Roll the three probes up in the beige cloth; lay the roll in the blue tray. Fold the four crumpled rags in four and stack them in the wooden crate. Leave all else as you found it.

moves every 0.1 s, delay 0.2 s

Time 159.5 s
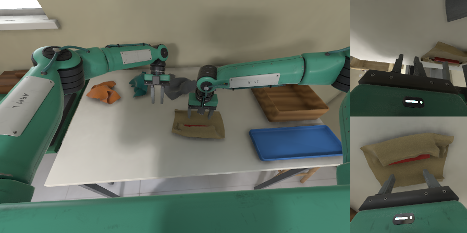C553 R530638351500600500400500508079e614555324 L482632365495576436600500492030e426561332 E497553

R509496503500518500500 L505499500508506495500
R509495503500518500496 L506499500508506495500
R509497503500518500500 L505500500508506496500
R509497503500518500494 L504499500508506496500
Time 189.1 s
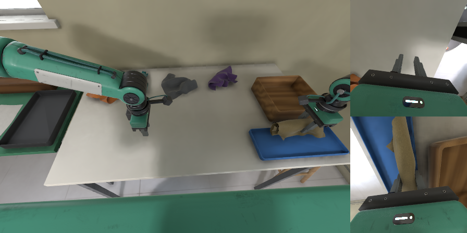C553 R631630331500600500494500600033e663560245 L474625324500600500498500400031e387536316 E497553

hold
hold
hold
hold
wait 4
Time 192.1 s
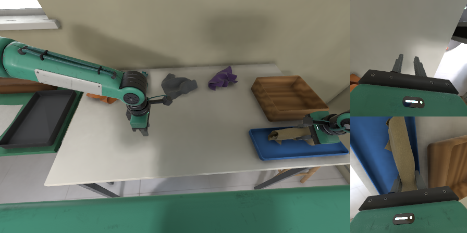C553 R631639326498592540494460591033e661566219 L474625325500600500498500400031e387537316 E497553

R500503488504500500500e496501483
R500503489e497500489
R499500493e498501495
Re499502499
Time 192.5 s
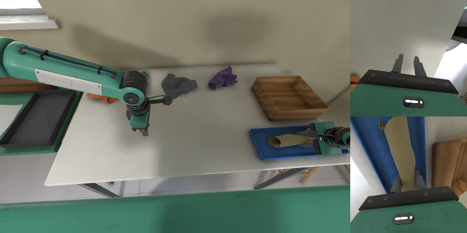C553 R631641322497589546495454589033e658567210 L474625325500600500498500400031e387536316 E497553

hold
hold
hold
hold
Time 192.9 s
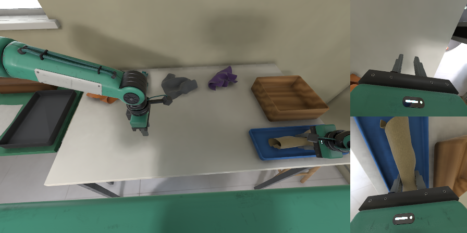C553 R631641321497589545495455589033e658568210 L474626325500600500498500400031e387537316 E497553

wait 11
R500498499
hold
R499498499
hold
hold
hold
hold
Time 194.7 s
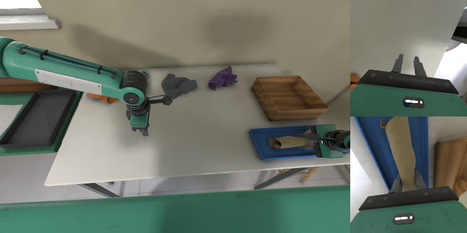C553 R631641321497589545495455589033e658568210 L474625325500600500498500400031e387537316 E497553

hold
hold
hold
hold
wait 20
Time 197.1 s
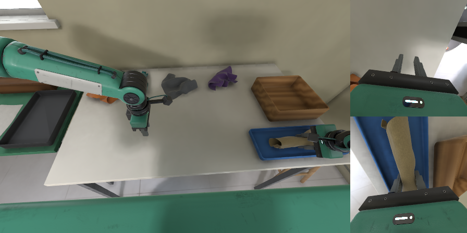C553 R631641321497589545495455589033e658568210 L474625325500600500498500400031e387537316 E497553

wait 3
R499500498494500500500
R499502496488500499500
R499503497484500498500
R500503498482500498500
R500502498482500499500
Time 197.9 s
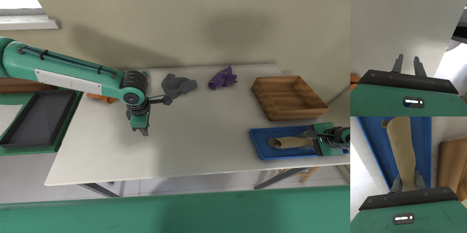C553 R631642320498595532494468595033e660566217 L474626325500600500498500400031e387537316 E497553

R499502498484500499500
R499501499490500499500 L499499499
hold
hold
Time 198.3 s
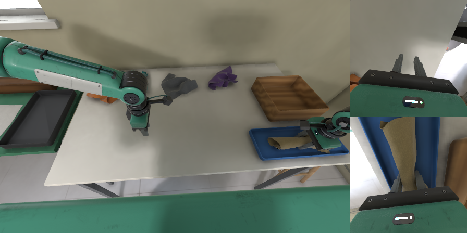C553 R631643320500600510494490599033e663563230 L474626324500600500498500400031e387536316 E497553

R499498498500500501506
hold
hold
hold
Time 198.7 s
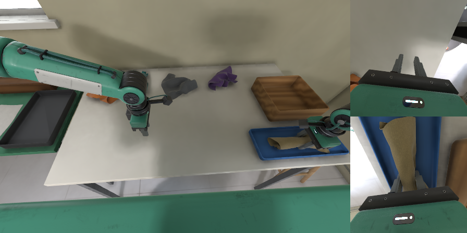C553 R631643320499600510494490599033e663563230 L474625325500600500498500400031e387536316 E497553

R499499500500500499510
R499499499500500499507
R499499499500500500507
hold
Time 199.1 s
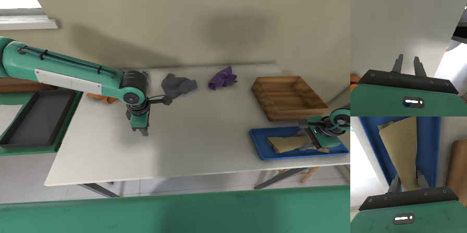C553 R631643320500600510494490599043e663562231 L474625325500600500498500400031e387536316 E497553

R500498499501500500514
R500496499
R499494499500500500506
R499487500498500500500
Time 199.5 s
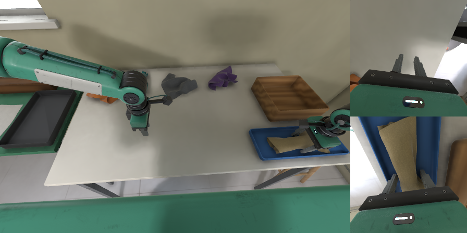C553 R631643320500599510494490599064e662563230 L474625325500600500498500400031e387536316 E497553

R499477500496500499500
R496466501494500499500
R492458504493500499495
R487461508495500500500
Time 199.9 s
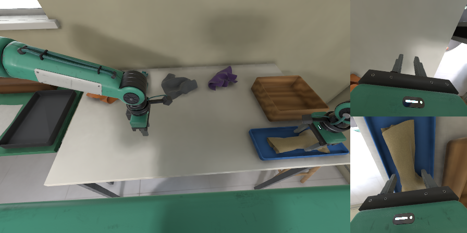C553 R630632320500600504494496600069e663562232 L474625325500600500498500400031e387536316 E497553

R483470510497500500495
R482477510
R481479511500500500495
R479482513
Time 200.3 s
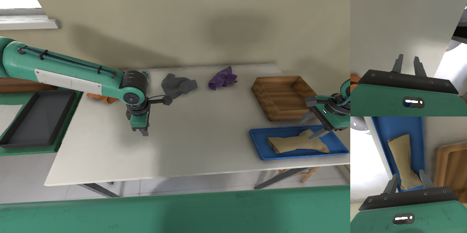C553 R624619325500600500494500600055e663560240 L474625325500600500498500400031e387536316 E497553

R476487514500500500495
R475490515
R475491515
R482493510
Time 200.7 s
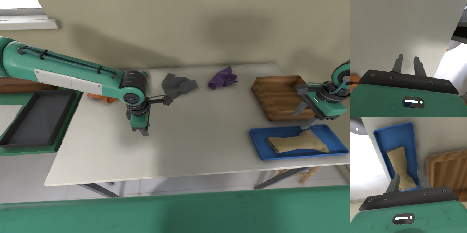C553 R615615331500600500494500600050e662558250 L474625325500600500498500400031e387536316 E497553

R492496504
hold
hold
R515505495500500500511
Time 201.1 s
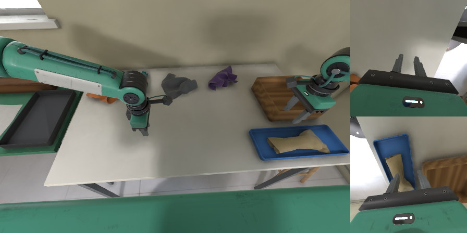C553 R611613334500600500494500600050e662557256 L474625324500600500498500400031e387536316 E497553

R531511492500500500523
R539514490
R539513491501500500511
R538513491
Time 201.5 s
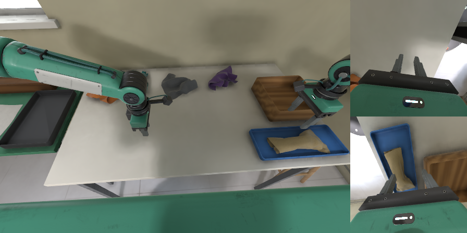C553 R622617331500600500494500600073e663559248 L474625324500600500498500400031e387536316 E497553

R537513491500500499511e501507481 Le499501500
R535514491e499508483
R533516492500500500505
R529519493
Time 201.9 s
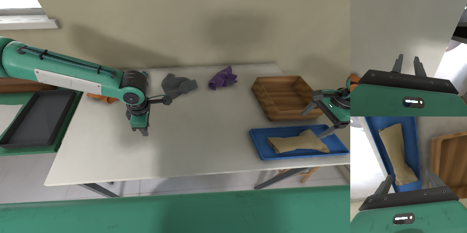C553 R638623328500600500494500600095e663561238 L474625325500600500498500400031e387536316 E497553

R525522493500499499504
R521523494
R518522494
R511513496
